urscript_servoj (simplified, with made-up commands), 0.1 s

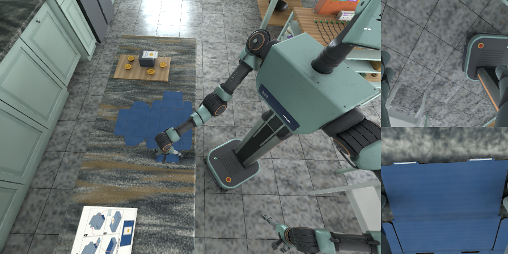R joints 36 -7 45 -6 -82 35, 590 -163 889, 0 0 -100, 87 -49 0, 126, tips 0 -83 141, 12 82 141, -12 82 142. L joints -36 79 116 64 -63 119, 313 442 979, 0 0 -100, 0 -100 0, 126, tips 0 75 145, 12 -74 147, -12 -74 147. Torso joints 888. Base. Camera 647 166 1910, -24 -38 -89, -88 48 3
right: servoj([0.6313, -0.1308, 0.7932, -0.1060, -1.4278, 0.6078])
right: rq_move(0)
right: set_thumb([0.000, -0.083, 0.141])
right: set_index([0.012, 0.082, 0.141])
right: set_middle([-0.012, 0.082, 0.142])
left: servoj([-0.6267, 1.3835, 2.0327, 1.1109, -1.0950, 2.0843])
left: rq_move(0)
left: set_thumb([0.000, 0.075, 0.145])
left: set_index([0.012, -0.074, 0.147])
left: set_middle([-0.012, -0.074, 0.147])
set_torso([0.888])
set_base([0.000, 0.000, 0.0000])

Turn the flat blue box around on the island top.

right: servoj([0.6318, -0.1302, 0.7867, -0.1060, -1.4243, 0.6077])
right: set_thumb([0.000, -0.074, 0.145])
right: set_index([0.012, 0.075, 0.145])
right: set_middle([-0.012, 0.075, 0.145])
left: servoj([-0.6214, 1.3767, 2.0321, 1.1088, -1.1027, 2.0807])
set_base([0.000, 0.000, 0.0001])
